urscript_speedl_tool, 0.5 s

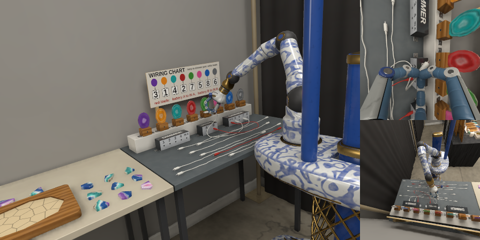R 136 367 1452, -58 79 21, -9 -32 94, 1, tips 0 -9 133, 5 3 130, -7 7 134. Base. Camera 1347, -3 26 96, 99 11 0

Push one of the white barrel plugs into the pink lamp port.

speedl(in_tool([-0.216, 0.167, -0.064, -0.46, -0.20, 0.67]), a=5)
rq_move(233)
set_thumb([0.000, 0.004, -0.005])
set_index([-0.004, -0.004, -0.007])
set_middle([0.006, -0.004, -0.009])
set_base([0.000, 0.000, 0.000])
